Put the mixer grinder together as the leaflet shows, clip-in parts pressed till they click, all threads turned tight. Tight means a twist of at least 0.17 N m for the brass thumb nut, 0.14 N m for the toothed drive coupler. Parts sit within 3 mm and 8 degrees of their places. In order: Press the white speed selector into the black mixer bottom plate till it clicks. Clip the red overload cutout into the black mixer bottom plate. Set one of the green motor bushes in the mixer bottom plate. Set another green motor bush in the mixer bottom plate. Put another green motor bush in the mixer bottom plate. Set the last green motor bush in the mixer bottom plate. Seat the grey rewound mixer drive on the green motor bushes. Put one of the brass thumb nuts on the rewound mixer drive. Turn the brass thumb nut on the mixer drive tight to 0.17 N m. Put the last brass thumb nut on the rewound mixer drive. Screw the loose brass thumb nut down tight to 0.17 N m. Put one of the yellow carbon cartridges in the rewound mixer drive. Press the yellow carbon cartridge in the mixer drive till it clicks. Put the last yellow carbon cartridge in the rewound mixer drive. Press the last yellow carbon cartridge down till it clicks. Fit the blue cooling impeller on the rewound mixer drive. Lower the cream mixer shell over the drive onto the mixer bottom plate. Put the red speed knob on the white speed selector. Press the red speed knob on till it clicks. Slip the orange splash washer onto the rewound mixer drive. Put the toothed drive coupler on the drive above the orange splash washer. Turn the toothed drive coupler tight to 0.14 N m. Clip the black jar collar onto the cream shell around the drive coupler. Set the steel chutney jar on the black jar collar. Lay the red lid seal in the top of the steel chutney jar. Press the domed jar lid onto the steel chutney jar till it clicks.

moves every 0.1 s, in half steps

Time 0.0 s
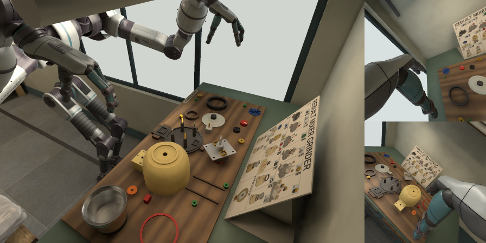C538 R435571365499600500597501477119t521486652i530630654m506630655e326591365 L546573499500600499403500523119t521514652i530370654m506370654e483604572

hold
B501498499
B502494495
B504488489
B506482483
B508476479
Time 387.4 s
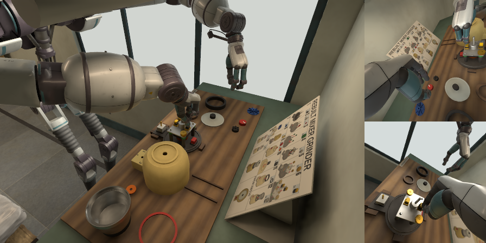C538 R501621405500600500561500579000t517553650i525564654m509555580e390538336 L553605453500600501472499596027t521466653i534419655m509418654e487529571

R502506501t505510495i505488495m500500497
Rt504503498i504496499m500501497
Rt503496500i503504502m500501497
Rt500495501i498505502m500501499
Rt500497500m500500504
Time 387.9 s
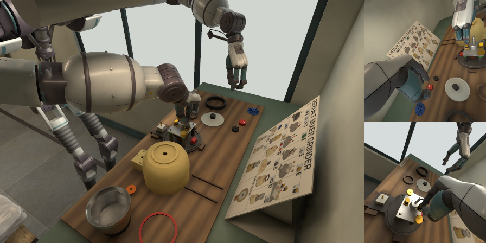C538 R502621405500600500561500579000t519549650i528565655m509556576e390538336 L553605453500600501472499596027t521466653i534419655m509418654e487529571

Rt501506497i500496498m500499506
Rt504526489i504476487m500499506
R500504500t507540479i508461475m500500502
R501500498t507537479m500501497
R499496497t508529484i510470482m500500496
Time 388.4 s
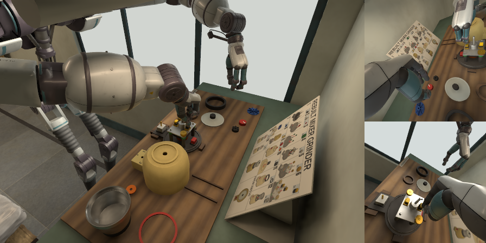C538 R502621405500600500561500579000t516556647i525563653m509556581e390538336 L553605453500600501472499596027t521466653i534419655m509418654e487529571

R500494500t503484504i502509504m500499511
Rt503486504
hold
Rt501494501i501502500
Rt501497501i499498500
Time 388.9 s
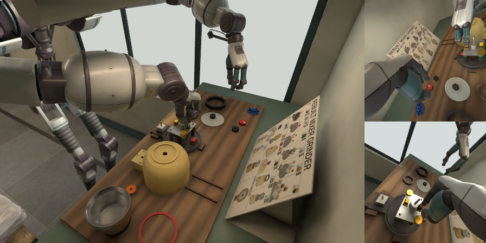C538 R502621405500600500561500579000t519542651i527571657m509554592e390538336 L553605453500600501472499596027t521466653i534419655m509418654e487529571

Ri499497499
Rt501498501
R500500500t501496501
R498498499t503514495i502481492m500500498e502492501
Rt505533486i506464481m500499496
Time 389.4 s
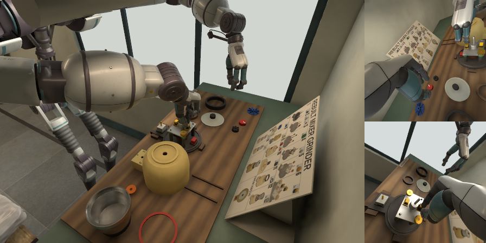C538 R502620405500600500561500579000t521545650i527559653m509554591e390538336 L553605453500600501472499596027t521466653i534419655m509418654e487529571

Rt507544478i509457471
Rt506536482i507466477m500500496
Rt506528487i507473483m500500496
Rt506521490i506478488m500500496
Rt505518492i506482490m500500498
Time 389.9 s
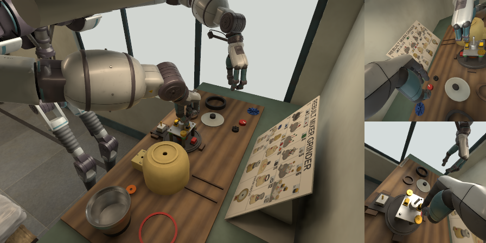C538 R502620405500600500561500579000t518547649i526558652m509554585e390537336 L553605453500600501472499596027t521466653i534419655m509418654e487529571

R499502497t503509497i503496497m500500503
R497502496t502497501i501512503m500500507
Rt501493503i500517505m500501507
Ri499515504
Rt500496502i498507501
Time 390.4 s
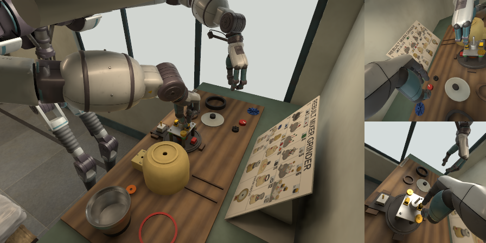C538 R501620405500600500561500579004t519541652i527575656m509555592e389537336 L553605453500600501472499596027t521466653i534419655m509418654e487529571

Rt501500501i499500500m500500501
hold
Rt501502501i499498500
Ri499498499
R496500500t501502500
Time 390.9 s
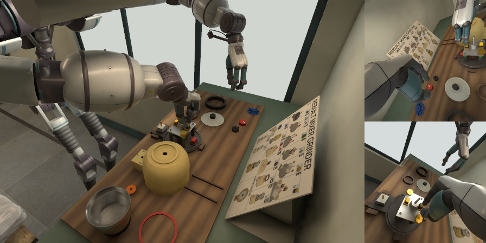C538 R501620405500600500561500579001t520543653i525573656m509554593e389537336 L553605453500600501472499596027t521466653i534419655m509418654e487529571

R492498498i500499499
Rt501501500
Ri500499500
R500502500
Rt500501501i499499500
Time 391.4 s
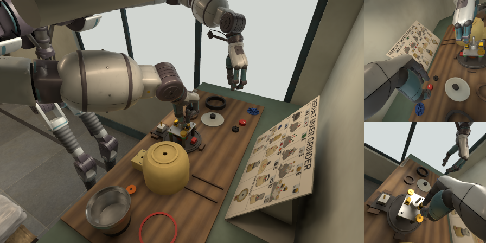C538 R500620405500600500561500579000t521544653i525572655m509554593e388537335 L553605453500600501472499596027t521466653i534419655m509418654e487529571

hold
R500502500t500501500
R498504499
R498506499
R499508497
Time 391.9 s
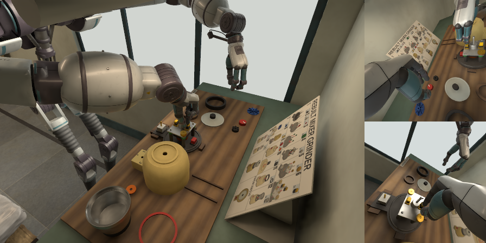C538 R500621404500600500561500579000t521545653i524571655m509554593e388537335 L553605453500600501472499596027t521466653i534419655m509418654e487529571

R501508498
R499510497
R498512495
R498514495
R499518493
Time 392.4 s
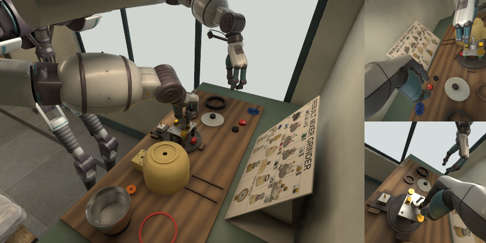C538 R500621405501600500561499579000t521545653i524571655m509554593e388538335 L553605453500600501472499596027t521466653i534419655m509418654e487529571

R499520493
R499520493
R499520493
hold
Ri499503501
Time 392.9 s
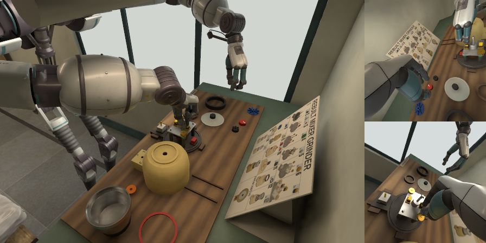C538 R500622404501600501561499579000t521545653i525569654m509554593e388539335 L553605453500600501472499596027t521466653i534419655m509418654e487529570

Ri499504501
Ri499505501
R502518497
R503522495i499505501
R503526495i499506502
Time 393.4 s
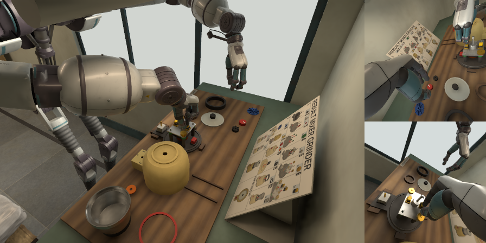C538 R500622404501600501561499579000t521545653i525569654m509554593e388539335 L553605453500600501472499596027t521466653i534419655m509418654e487529570

R503528495
R502532497i499507502
R501532498
R500532496i498508502
hold
R498532495i498510503
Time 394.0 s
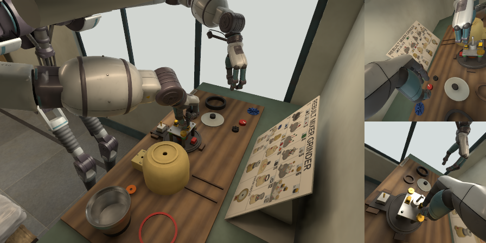C538 R500623404501600501561498579000t521545653i525568654m509554593e388540335 L553605453500600501472499596027t521466653i534419655m509418654e487529570

hold
Ri498511503
R498534495
R498536495i498512503
R497540494
R498542492i498513503e505504503
R498546492
R498548495i498513503
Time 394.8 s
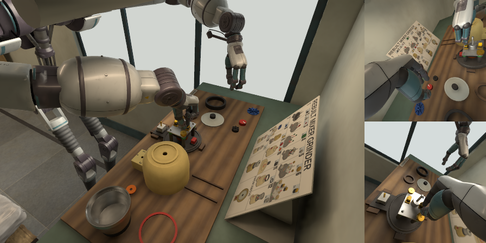C538 R500623404502600502561498579000t521545653i524570654m509554593e388540335 L552605453501600501472499596027t521466653i534419655m509418654e487529570

R498550495
hold
Ri498514503
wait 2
R500538496i497515504
R500526496
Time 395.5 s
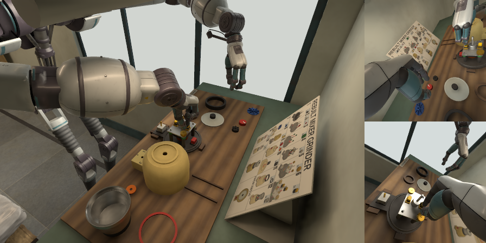C538 R500622404502600502561498579000t521545653i524570655m509554593e388540335 L552605453500600501472499596027t521466653i534419655m509418654e487529570

R501516498
R503506499
R503496502i498513502
R503486502
R501476503i500501500e502476501
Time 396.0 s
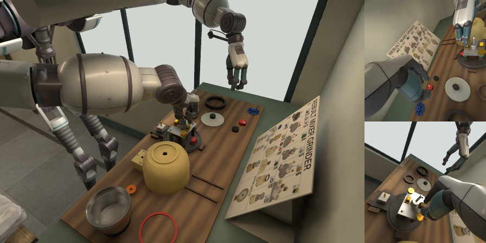C538 R500620404500600500561500579004t521545653i522584658m509554593e388539335 L554605453500600501472499596027t521466653i534419655m509418654e487529571

R498472499i501490498
R497482498i502488497
R498494499
hold
R502504501i500499500
